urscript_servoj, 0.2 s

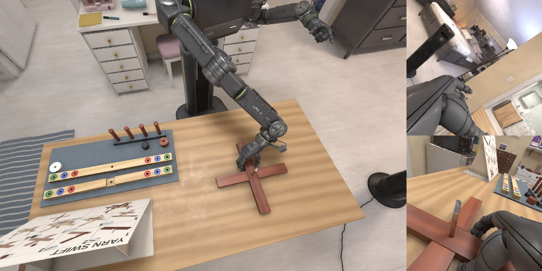R joints 80 -7 -134 33 83 -81 161, 649 -142 17, 38 -10 -92, -25 -97 0, 51, tips 13 7 105, 20 71 105, 5 71 105, -8 34 52, -18 33 48. L joints -37 19 55 139 91 -44 63, 352 367 268, 67 -74 3, -74 -65 19, 61, tips 13 11 103, 13 -89 104, 5 -37 62, -8 -34 56, -18 -33 50. Torso joints 739. Base. Camera 799 -442 767, -43 23 -88, 45 89 1
servoj([1.4026, -0.1151, -2.3390, 0.5726, 1.4553, -1.4079, 2.8082]) # right
rq_move(92) # right
set_thumb([0.013, 0.007, 0.105]) # right
set_index([0.020, 0.071, 0.105]) # right
set_middle([0.005, 0.071, 0.105]) # right
set_ring([-0.008, 0.034, 0.052]) # right
set_little([-0.018, 0.033, 0.048]) # right
servoj([-0.6449, 0.3373, 0.9637, 2.4331, 1.5905, -0.7701, 1.1003]) # left
rq_move(63) # left
set_thumb([0.013, 0.011, 0.103]) # left
set_index([0.013, -0.089, 0.104]) # left
set_middle([0.005, -0.037, 0.062]) # left
set_ring([-0.008, -0.034, 0.056]) # left
set_little([-0.018, -0.033, 0.050]) # left
set_torso([0.739])
set_base([0.000, 0.000, 0.0000])

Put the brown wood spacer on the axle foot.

servoj([1.4865, -0.0747, -2.3447, 0.7026, 1.4752, -1.4261, 2.8428]) # right
rq_move(91) # right
set_thumb([0.012, 0.007, 0.105]) # right
set_index([0.020, 0.072, 0.105]) # right
set_middle([0.005, 0.072, 0.105]) # right
set_ring([-0.008, 0.035, 0.055]) # right
set_little([-0.018, 0.032, 0.049]) # right
servoj([-0.6452, 0.3375, 0.9644, 2.4339, 1.5904, -0.7702, 1.1013]) # left
rq_move(64) # left
set_thumb([0.013, 0.010, 0.103]) # left
set_ring([-0.008, -0.034, 0.055]) # left
set_little([-0.018, -0.032, 0.050]) # left
